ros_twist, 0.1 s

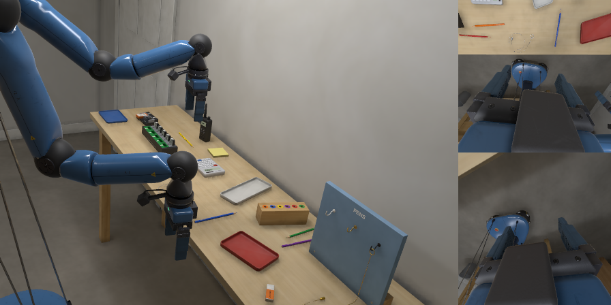R 469 -430 183, 0 0 -100, 0 -100 0, 94. L 636 14 366, 0 0 -100, 0 -100 0, 94. Base. Camera 175 -1342 912, 37 82 -43, 93 -35 12

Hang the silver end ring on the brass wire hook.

right_twist: {linear: {x: 0.000, y: 0.000, z: 0.000}, angular: {x: 0.00, y: 0.00, z: 0.00}}
right_gripper: {position: 0.094}
left_twist: {linear: {x: 0.000, y: 0.000, z: 0.000}, angular: {x: 0.00, y: 0.00, z: 0.00}}
left_gripper: {position: 0.094}
cmd_vel: {linear: {x: 0.072, y: -0.051}, angular: {z: 0.18}}
